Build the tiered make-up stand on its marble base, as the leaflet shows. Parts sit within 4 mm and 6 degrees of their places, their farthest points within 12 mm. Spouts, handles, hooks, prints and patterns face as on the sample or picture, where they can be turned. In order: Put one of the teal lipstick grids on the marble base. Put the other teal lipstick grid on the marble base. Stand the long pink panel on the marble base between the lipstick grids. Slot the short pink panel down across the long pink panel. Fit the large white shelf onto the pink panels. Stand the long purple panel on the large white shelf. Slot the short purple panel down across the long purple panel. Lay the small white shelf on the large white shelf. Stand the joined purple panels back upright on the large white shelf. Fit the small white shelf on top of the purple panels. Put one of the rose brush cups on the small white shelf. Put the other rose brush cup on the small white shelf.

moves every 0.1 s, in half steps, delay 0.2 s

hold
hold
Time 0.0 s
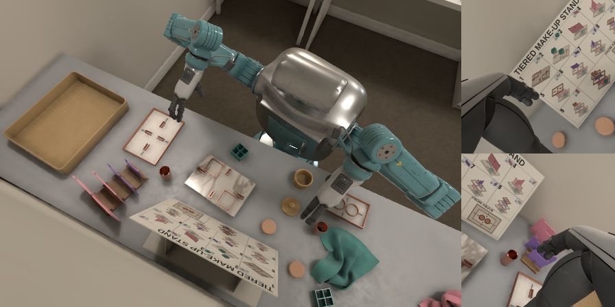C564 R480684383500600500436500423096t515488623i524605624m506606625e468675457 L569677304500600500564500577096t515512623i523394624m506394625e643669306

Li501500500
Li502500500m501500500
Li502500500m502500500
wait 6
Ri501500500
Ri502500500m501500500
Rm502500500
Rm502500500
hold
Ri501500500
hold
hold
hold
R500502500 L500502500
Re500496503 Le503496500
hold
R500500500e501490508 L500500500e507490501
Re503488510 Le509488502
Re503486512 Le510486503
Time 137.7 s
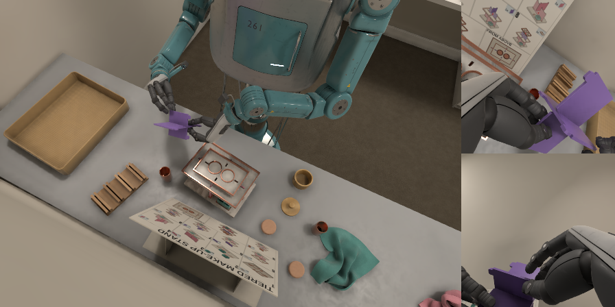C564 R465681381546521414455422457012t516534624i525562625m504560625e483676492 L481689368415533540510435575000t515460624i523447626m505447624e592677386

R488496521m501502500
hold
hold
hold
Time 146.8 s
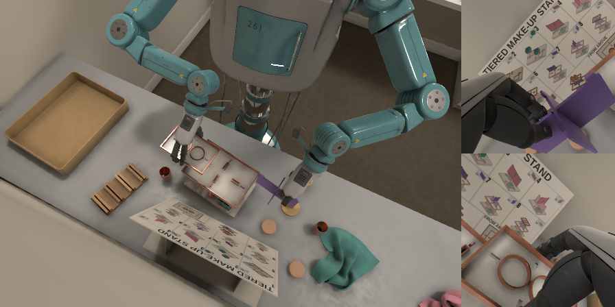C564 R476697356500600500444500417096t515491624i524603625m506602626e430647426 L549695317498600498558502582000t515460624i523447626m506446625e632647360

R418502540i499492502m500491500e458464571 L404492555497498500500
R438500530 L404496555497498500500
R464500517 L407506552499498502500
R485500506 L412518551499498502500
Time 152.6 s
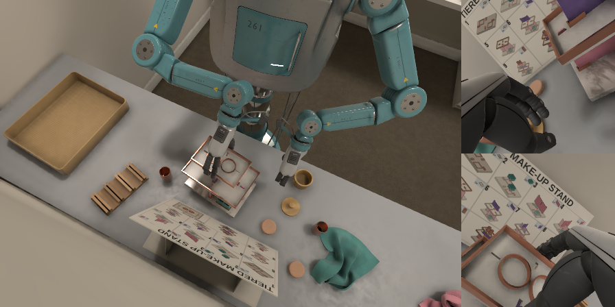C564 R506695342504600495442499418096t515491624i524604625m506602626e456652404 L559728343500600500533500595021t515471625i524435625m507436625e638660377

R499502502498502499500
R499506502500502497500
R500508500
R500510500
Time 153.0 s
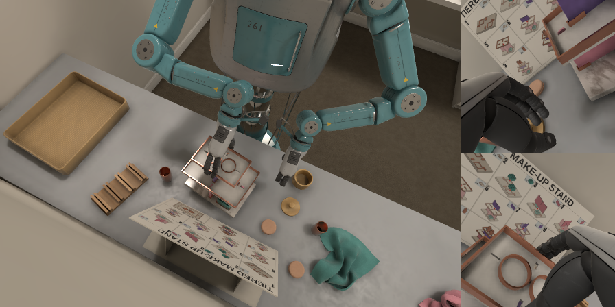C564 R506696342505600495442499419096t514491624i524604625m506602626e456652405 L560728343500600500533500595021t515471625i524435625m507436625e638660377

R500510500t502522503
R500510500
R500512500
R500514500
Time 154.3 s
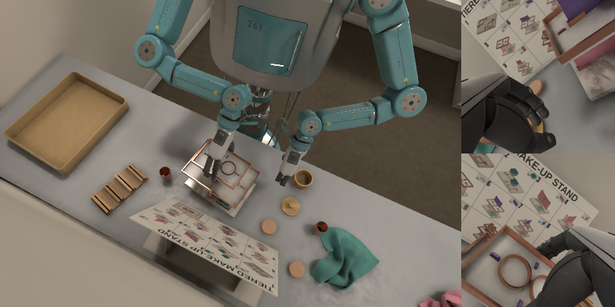C564 R506700342506600494442499419096t514490624i524603625m506602625e456654406 L560728343500600500533500595021t515471625i524435625m507436625e638660377

Rt500499500m500502500
Rt500499500m500502500
R500496500t500498499m500503500 L502500497t501502500i500498501m500497500
R500476500m500502500 L515496481500496500500t501508500i500492501m500491500
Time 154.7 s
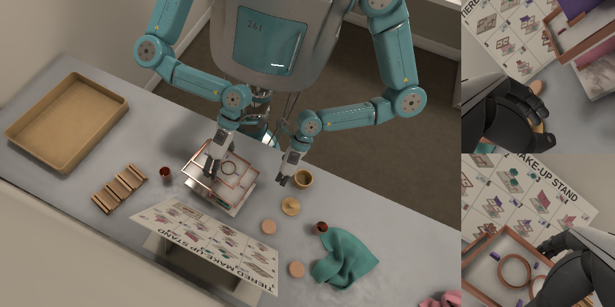C564 R506700342506600494442499419096t515488623i524605624m506604625e456654406 L560728343500600500533500595021t515471625i524435625m507436625e638660377

R498454503e490478490 L529492459500494500500t500513500i500487500m500486500
R477444523502494501500t501500500 L545490436500490500500t500517500i500483500m500484500
R456446544503488502500t500501501 L557488420500484500500m500488500e522466482
R435464564503484502500i500501500 L562488414500480500500
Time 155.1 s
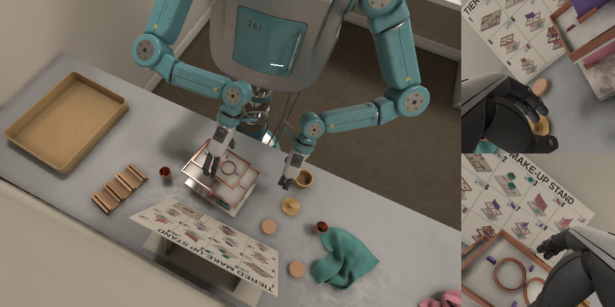C564 R505695342506600494442499419096t515486622i524605624m506606626e455652405 L563727339500600500531500595035t515478625i524428626m507428625e640659377

R428484573505482504500 L564488411500478500500
R424502578504480505500e415476580 L566490409500478500500
R425512576504478505500 L567496410498478499500
R431528573505480504500 L563504412498480499500
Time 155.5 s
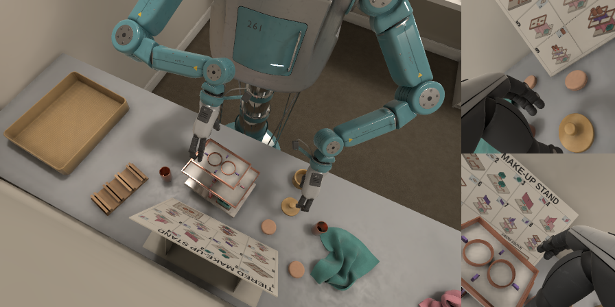C564 R493687355504600497451499413096t515487623i524606624m506606626e439648414 L576725321500600500517500599059t515490625i524416626m507416625e644652373

R438540563505484504500 L556516422500484500500
R458544541503488502500 L538528448500490500500
R478542521502494501500 L520536475
R494526508502498501500 L507526491
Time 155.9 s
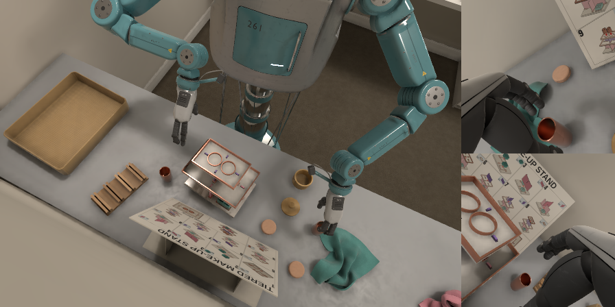C564 R477692370501600499464500407096t515487623i524606624m506606626e424642434 L590726303500600500503500600060t515491625i524416626m507416625e643650370

R499510502
hold
hold
L499512502500498500500t500498500i500502500m500503500
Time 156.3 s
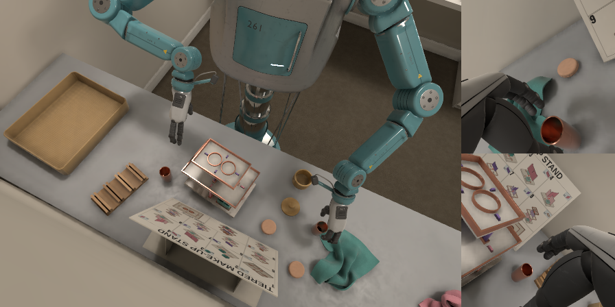C564 R475698373500600501467501406096t515487623i524606624m506606626e423643439 L592731299500600500501500600060t515491625i524416626m507416625e641652370

L499522502t500496500i500504500m500505500
L499528502m500505500e488508499
L500528500t500496500i500504500m500505500e487508497
L500526500t500496500i500505500m500505500e487510500
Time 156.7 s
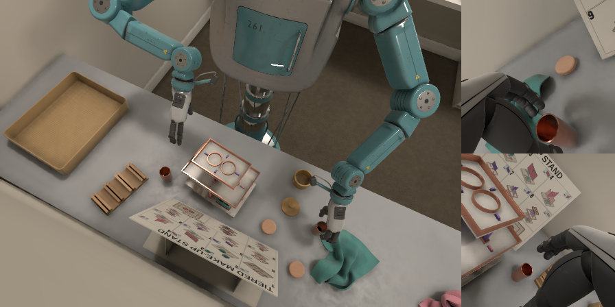C564 R475698373500600501467501406096t515487623i524606624m506606626e423643439 L592734300500600500500500600053t515488625i524419626m507420625e639653370

L500524500t500496500i500506500m500505500
L500514500t500496500i500506500m500505500
Lt500496500i500507500m500505500
Lt500495500i500507500m500505500
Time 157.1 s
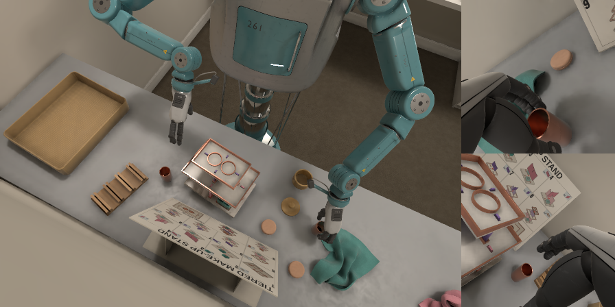C564 R475698373500600501467501406096t515487623i524606624m506606626e423643439 L592739300500600500500500600044t515484625i524425626m507425625e637655370

Lt500495500i500507500m500505500
Lt500499500i500507500m500505500
Lt500498499i499503499m500501499
Lt500492499i499504499m500502499
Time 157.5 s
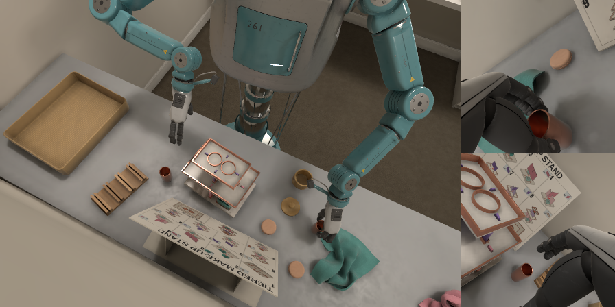C564 R475698373500600501467501406096t515487623i524606624m506606626e423643439 L592739300500600500500500600035t515481625i524431626m507431626e637655370

Lt501485497i499505498m500503498
Lt501483497i499507498m499505498
Lt501485497
Lt501485497i499509498m500507498
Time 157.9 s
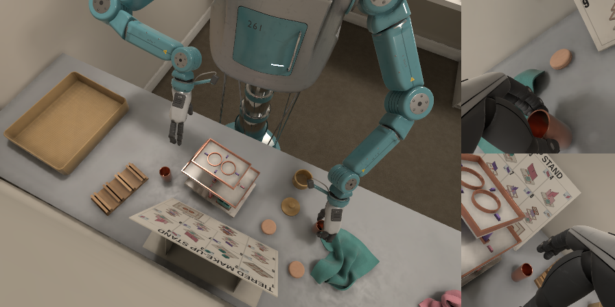C564 R475698373500600501467501406096t515487623i524606624m506606626e423643439 L592739300500600500500500600033t515480624i524432626m507431625e637655370

hold
hold
L500482500
L496460502500502500500
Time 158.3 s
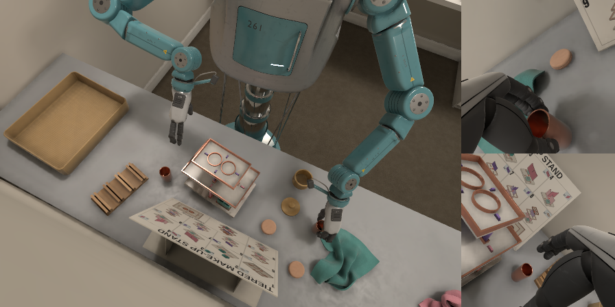C564 R475698373500600501467501406096t515487623i524606624m506606626e423643439 L592739300500600500500500600033t515479624i525432626m507432625e637655370

L488438506500508500500
L475426513500514500500
L458420521500520500500
L442420529500526500500
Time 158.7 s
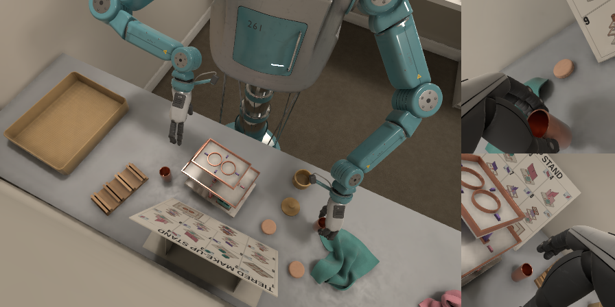C564 R475698373500600501467501406096t515488623i524606624m506606626e423643439 L589727301500600500506500600033t515479624i525432626m507432625e642650370

L432426536500528500500e505472484
L425432538501530498500
L422438538503534500500
L421442540502536501500
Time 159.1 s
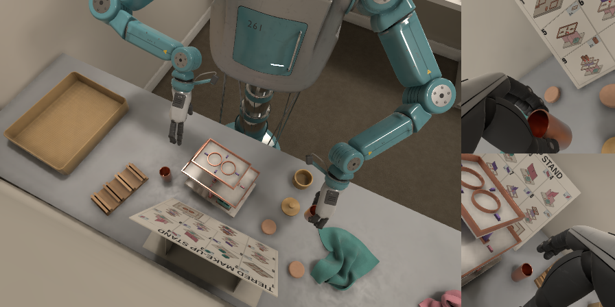C564 R475698373500600501467501406096t515488623i524606624m506606626e423643439 L577713307500600499523501597033t515479624i525432626m507432625e644646368

L418444540500536500500t503485497
L417446542500536500500
L417448542502536501500
L417448542502536501500e461486469
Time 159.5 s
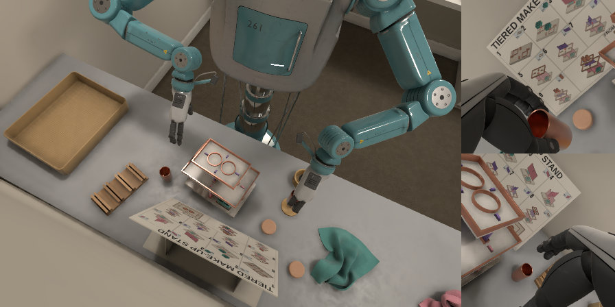C564 R475698373500600501467501406096t515488623i524606624m506606626e423643439 L560700315501600500548500588033t516479624i525432626m507432625e640643364

L417446542500536500500
L418446540500536500500
L417448542500534500500
L414450542500532500500
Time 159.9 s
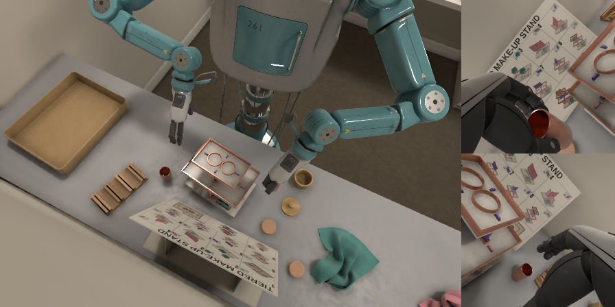C564 R475698373500600501467501406096t515488623i524606624m506606626e423643439 L542689324501600499570500572033t516480624i525432626m507432625e632641357

L413456544502530501500
L413468544502528501500
L418500540500524500500
L431528533500518500500t500485497i498509498m499505499
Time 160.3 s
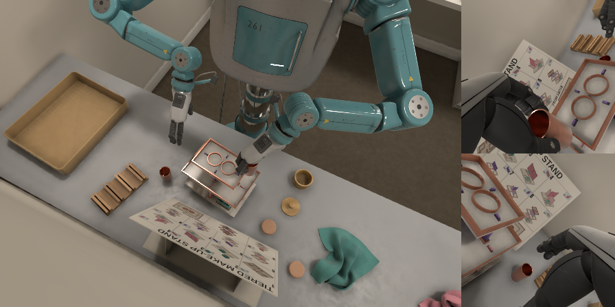C564 R475698373500600501467501406096t515488623i524606624m506606626e423643439 L523679333500600500585500553033t516480624i525432626m507432625e618639351

L461544521502512501500e466516504
L487544507
L499528502
hold
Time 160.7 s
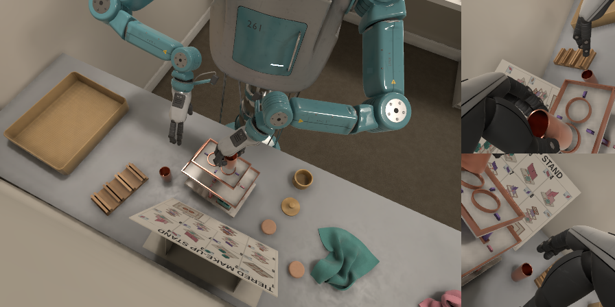C564 R475698373500600501467501406096t515488623i524606624m506606626e423643439 L511685339501600500590499543033t515479624i524432626m506432625e606641350

hold
hold
L501500498
L498502496502500501500
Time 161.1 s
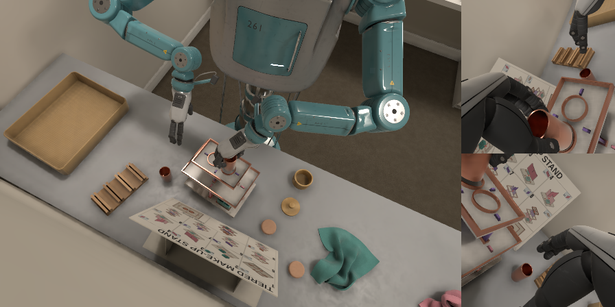C564 R475698373500600501467501406096t515488623i524606624m506606626e423643439 L511687339500600500590500543033t515479624i524432626m506432625e606643351

L495504494505500504500
L496506495
L500510497
L500512500
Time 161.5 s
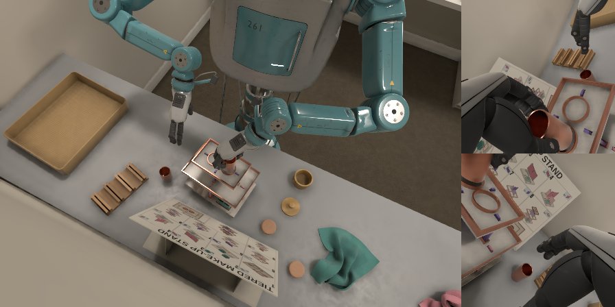C564 R475698373500600501467501406096t515488623i524606624m506606626e423643439 L510688338499600502590500543033t515479624i524432626m506432625e606643351

L500512500
L500510500
L501510498
L501508498
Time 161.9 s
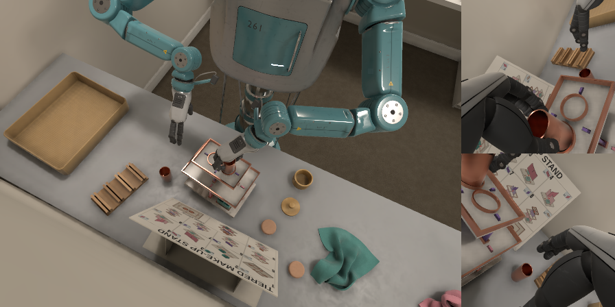C564 R475698373500600501467501406096t515488623i524606624m506606626e423643439 L510690338498600502590500543033t515479624i524432626m506432625e606644352

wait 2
L500500500t501490499i499506499m500504499
L500498500t500498500i500501500m500501500
Lt500501500i500499500m500499500
Lt500501500i500499500m500498500
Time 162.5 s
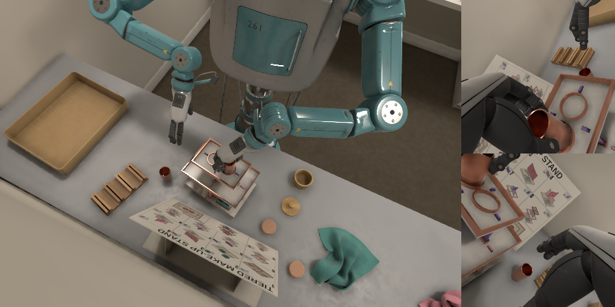C564 R475698373500600501467501406096t515488623i524606624m506606626e423643439 L510691338498600502590501543033t515480625i524432626m506432625e606645352

Lt500501500i500498500m500498500
Lt500502500i500497500m500497500
Lt500506500i500491500m500492500
Lt500510499i500488499m500489499
Lt500506500m500491500
Lt500502500
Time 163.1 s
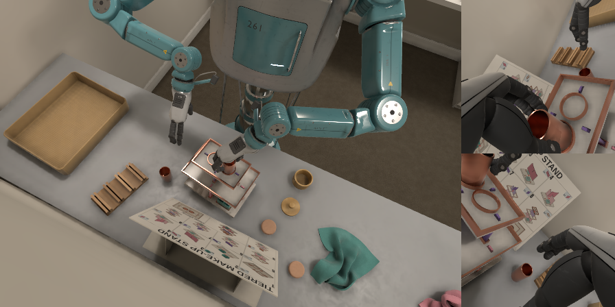C564 R475698373500600501467501406096t515488623i524606624m506606626e423643439 L510691338498600502590500543045t515485625i524425626m506425626e606645352

R497502498t500504501i500497501m500497500 L500494500
R485512483500498500500t500510502i500492502m500492500 L500474500
R472526468500496500500t500513501i500489501m500489500 L504452501
R455540450500492500500t501511501i500488500m500488500e498492496 L532444502500504500500
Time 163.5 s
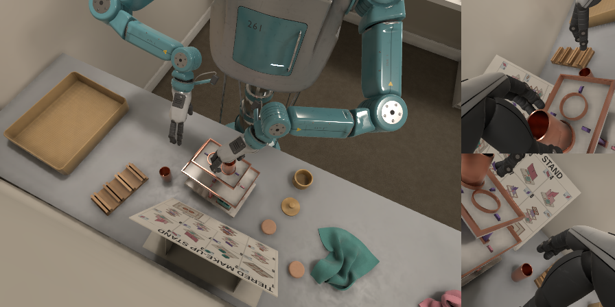C564 R474698372500600501467501405096t515489623i524604625m506604625e423643439 L511690338499600502590500543056t515489625i524417625m506418626e606644352

R446554435498488499500t501508500i500490499m500488500e500494490 L563450506500508500500
R445564434497486500500i500490500m500489500e507504485 L592470508498510499500
R448572437499486502500t500503498i500495500m500495500e513512480 L608494511498512499500
R455580447499488502500t500498500e520520475 L613510512498514499500
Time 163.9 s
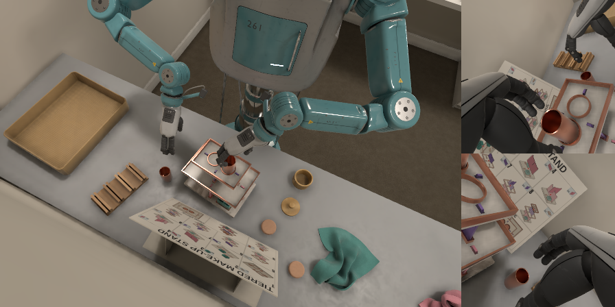C564 R466706362500600501473501404073t515503626i524591625m506591625e423642438 L517680339498600502592501540056t515489625i524417625m506418626e613640350

R465584460498490499500t500506500i499495500m500496499 L611514510498516499500
R480574477498492499500t500504500i500499500m500498500 L608516511500514497500
R492556491t500503500m500499500 L601516510501512498500
R500532500t500501500i501500500m500499500 L582514508500510500500
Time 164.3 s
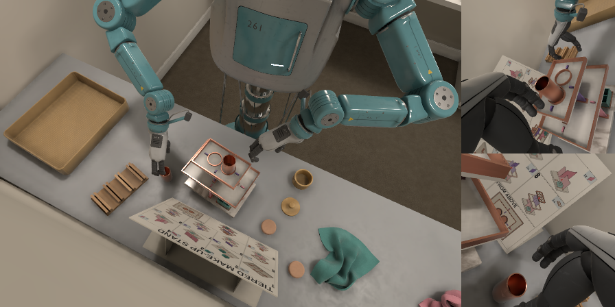C564 R456723351500600500481500402065t516504625i524585625m506585625e427646433 L541680341499600500595501531056t515489625i524417625m506418626e636636357

Ri500501500m500501500 L559510505
L529506502
Rm500501500
L500500500
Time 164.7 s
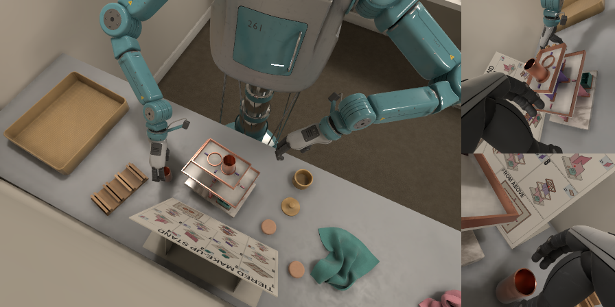C564 R456731350500600500483500401060t516508625i524584626m506583625e429649432 L559683343499600499597501524056t515489625i524417625m506418626e652630366

L500500500
R500502500t500502500i500497500m500497500
R501512498t500504500i500495500m500495500
R502522497m500495500
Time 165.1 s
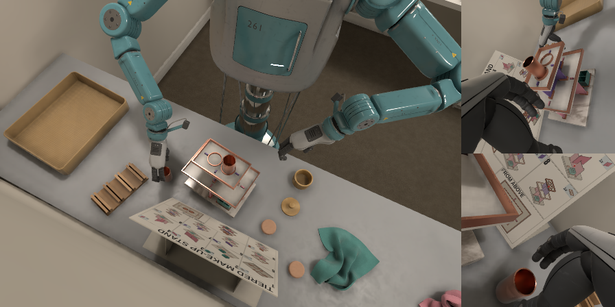C564 R456731350500600500483500401061t516508625i524584625m506584625e429649432 L560683343499600500597501524056t515489625i524417625m506418626e653630367

R502526497t499504500i500495500m500495500
R501526498t499504500i500495500m500495500
R500526500t500504500i500495500m500495500
R500524500t500504500i500495500m500495500
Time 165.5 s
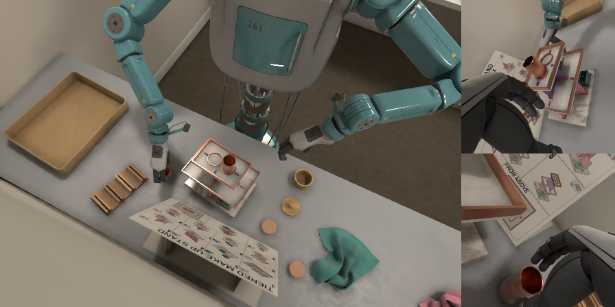C564 R456735349500600500483500401051t515513625i524579626m506578625e431651431 L560683343499600500597501524056t515489625i524417625m506418626e653630367

Rt500504500i500495500m500495500
R500504500t500504500i500494500m500495500
Rt500505500i500495500m500495500
Rt500505500i500494500m500495500
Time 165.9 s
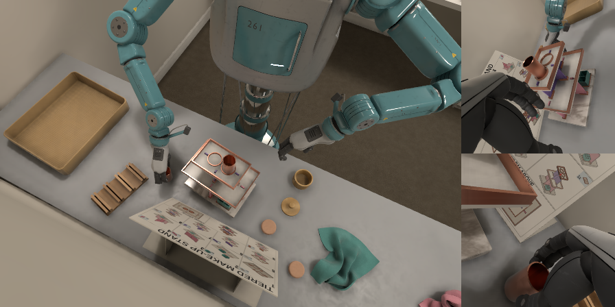C564 R456739349500600500483500401040t515517625i524572626m506572625e433653430 L560683343499600500597501524056t515489625i524417625m506418626e653630367

Rt500501500i500499500m500495500
Rt500505499i500498499m500499499
Rt501511498i499496499m500497499
Rt501516497i499494499m500496498
Rt501514497i499493498m500494498
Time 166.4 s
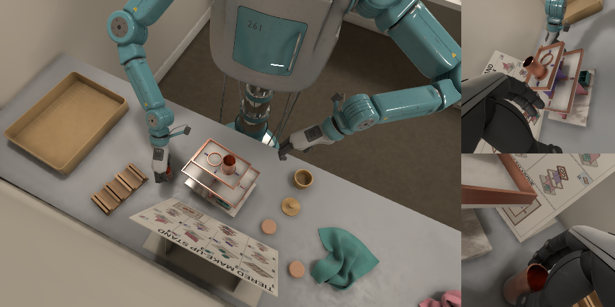C564 R456739349500600500483500401035t515519625i524569626m506568626e433654430 L560683343499600500597501524056t515489625i524417625m506418626e653630367

Rt501514497i499491498m500492498
hold
Rt501514497
hold
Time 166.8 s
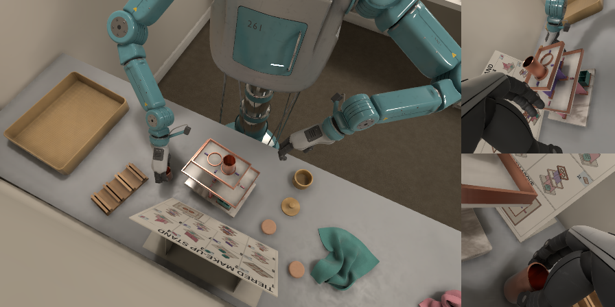C564 R456739349500600500483500401032t515521624i524568625m506569625e433654430 L560683343499600500597501524056t515489625i524417625m506418626e653630367

hold
R500482500
R500462500
R500438500500498500500e474466505
R503420500e468456505
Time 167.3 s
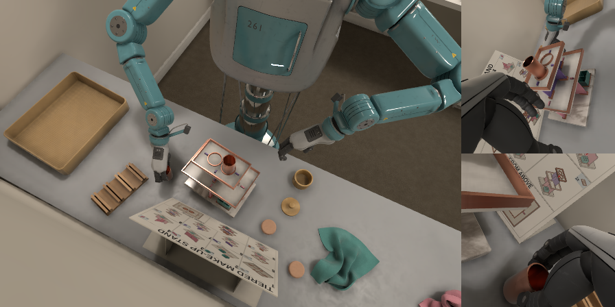C564 R456735349500600500483500401032t515520624i524568625m506568626e432652431 L560683343499600500597501524056t515489625i524417625m506418626e653630367

R506408499e468454505
R508402499500498500500e471454505
R513398500500496500500
R518398499
